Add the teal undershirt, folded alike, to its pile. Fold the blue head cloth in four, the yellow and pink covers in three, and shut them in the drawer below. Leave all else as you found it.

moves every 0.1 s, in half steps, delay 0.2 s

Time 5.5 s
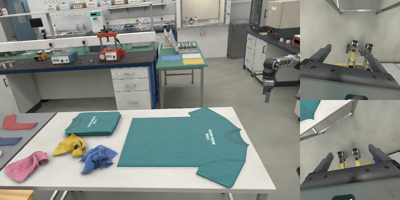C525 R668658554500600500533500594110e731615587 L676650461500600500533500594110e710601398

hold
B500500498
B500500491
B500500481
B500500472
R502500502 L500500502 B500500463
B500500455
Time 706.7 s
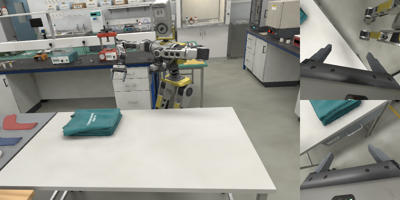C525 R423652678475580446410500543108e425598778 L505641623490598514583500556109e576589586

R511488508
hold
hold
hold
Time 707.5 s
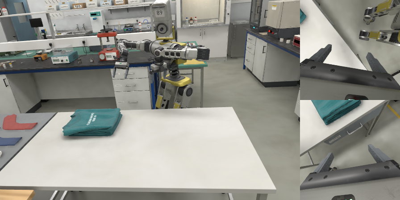C525 R426648680474580447410500543108e426598780 L505641623490598514583500556109e577589586

hold
hold
hold
hold
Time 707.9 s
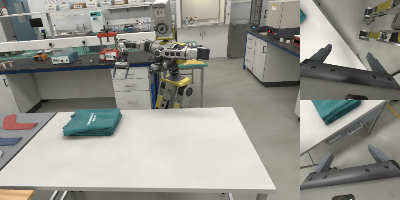C525 R426648680474580447410500543108e426598780 L505641623490598514583500556109e577589586

done
